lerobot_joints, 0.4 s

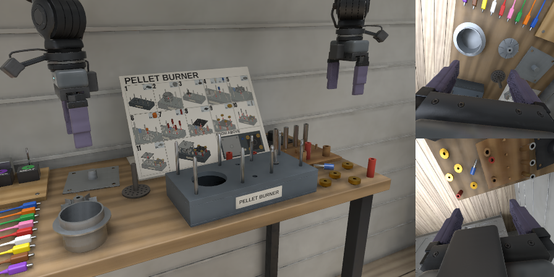R joints 70 81 -99 127 -68 -19 49, 290 -375 223, 0 0 -100, 99 -12 0, 94. L joints 78 70 -115 130 -63 -26 62, 271 311 199, 0 0 -100, 99 11 0, 94. Torso joints 665. Base. Camera -367 312 373, 88 -37 -31, -40 -92 -3
{"right_j1.pos": 69.9, "right_j2.pos": 81.0, "right_j3.pos": -98.6, "right_j4.pos": 127.0, "right_j5.pos": -68.3, "right_j6.pos": -19.2, "right_j7.pos": 49.4, "right_grip.pos": 100, "left_j1.pos": 78.4, "left_j2.pos": 69.8, "left_j3.pos": -115.3, "left_j4.pos": 130.5, "left_j5.pos": -63.3, "left_j6.pos": -25.8, "left_j7.pos": 61.8, "left_grip.pos": 100, "t1.pos": 664.8, "forward.pos": 0.0, "left.pos": 0.0, "turn_left.pos": 0.0}

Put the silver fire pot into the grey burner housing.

{"right_j1.pos": 69.9, "right_j2.pos": 81.0, "right_j3.pos": -98.6, "right_j4.pos": 127.0, "right_j5.pos": -68.3, "right_j6.pos": -19.2, "right_j7.pos": 49.4, "right_grip.pos": 100, "left_j1.pos": 66.2, "left_j2.pos": 71.4, "left_j3.pos": -120.1, "left_j4.pos": 125.5, "left_j5.pos": -46.7, "left_j6.pos": -34.2, "left_j7.pos": 46.2, "left_grip.pos": 100, "t1.pos": 664.8, "forward.pos": 0.0, "left.pos": 0.0, "turn_left.pos": 0.0}
